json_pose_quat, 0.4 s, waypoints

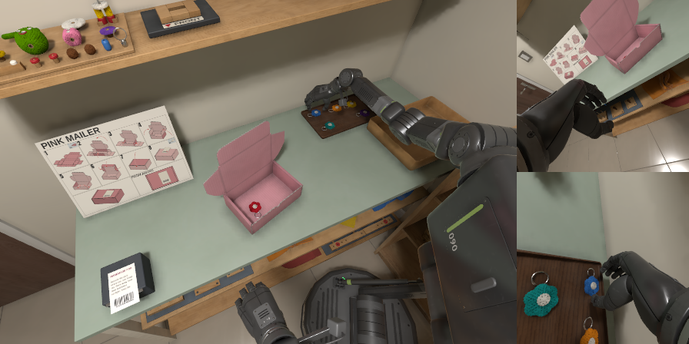R 336 -767 869, 0 -28 -96, 100 1 0, 50, tips 15 16 124, 21 80 126, 4 82 126, -13 82 121, -28 84 109. L 420 113 983, 9 -11 -99, -64 76 -14, 40, tips 15 -20 124, 21 -74 125, 4 -75 126, -12 -75 121, -28 -76 110. Base. Camera 387 203 1640, 15 -58 -80, -98 -20 -4
{"right": {"position": [0.336, -0.767, 0.869], "rotation": [0.100, 0.697, 0.703, -0.100], "gripper": 0.050, "thumb": [0.015, 0.016, 0.124], "index": [0.021, 0.080, 0.126], "middle": [0.004, 0.082, 0.126], "ring": [-0.013, 0.082, 0.121], "little": [-0.028, 0.084, 0.109]}, "left": {"position": [0.420, 0.113, 0.983], "rotation": [0.024, -0.341, 0.937, -0.067], "gripper": 0.040, "thumb": [0.015, -0.020, 0.124], "index": [0.021, -0.074, 0.125], "middle": [0.004, -0.075, 0.126], "ring": [-0.012, -0.075, 0.121], "little": [-0.028, -0.076, 0.110]}, "base": [0.000, 0.000, 0.000]}

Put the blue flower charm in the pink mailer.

{"right": {"position": [0.336, -0.767, 0.841], "rotation": [0.110, 0.689, 0.708, -0.106], "gripper": 0.054, "thumb": [0.015, 0.012, 0.124], "index": [0.021, 0.082, 0.126], "middle": [0.004, 0.081, 0.126], "ring": [-0.013, 0.081, 0.121]}, "left": {"position": [0.421, 0.113, 0.983], "thumb": [0.015, -0.019, 0.124], "middle": [0.004, -0.074, 0.125], "little": [-0.028, -0.077, 0.110]}}
